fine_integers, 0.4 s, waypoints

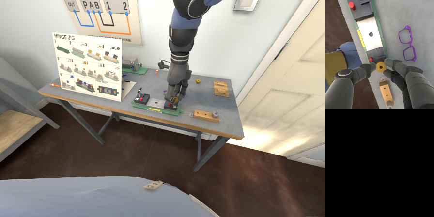R 493 114 81, 2 0 -100, 97 -23 2, 19, tips 0 -21 176, 15 20 178, -15 21 178. Base. Camera 127 27 427, 61 25 -75, 38 -93 0
49300,11409,8084,24594,19429,255,1870,0,-2074,17575,1517,2030,17788,-1517,2062,17784,0,0,0

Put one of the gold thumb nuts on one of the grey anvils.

49352,11638,8084,29837,9502,327,369,0,-1096,17186,1517,1184,17493,-1517,1198,17482,-20,12,5
